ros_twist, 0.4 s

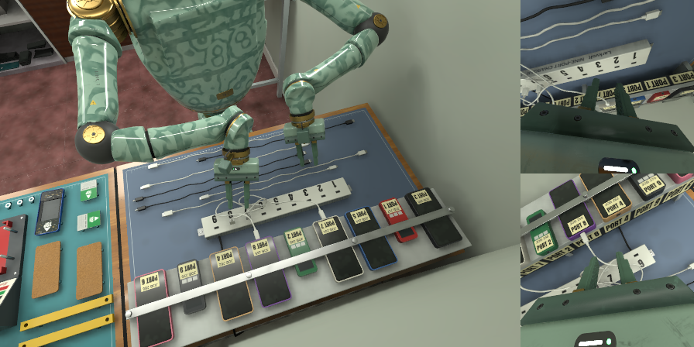R 512 -126 159, 58 -30 -75, -45 -89 1, 32. L 480 121 135, 57 -7 -82, 50 82 28, 29. Base. Camera 781 -194 832, -42 21 -88, 47 88 -1

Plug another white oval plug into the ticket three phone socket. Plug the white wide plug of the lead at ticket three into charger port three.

right_twist: {linear: {x: -0.054, y: -0.069, z: -0.024}, angular: {x: -0.03, y: -0.03, z: -0.55}}
right_gripper: {position: 0.032}
left_twist: {linear: {x: 0.001, y: 0.029, z: -0.018}, angular: {x: 0.49, y: 0.34, z: -0.36}}
left_gripper: {position: 0.029}
cmd_vel: {linear: {x: 0.000, y: 0.000}, angular: {z: 0.000}}
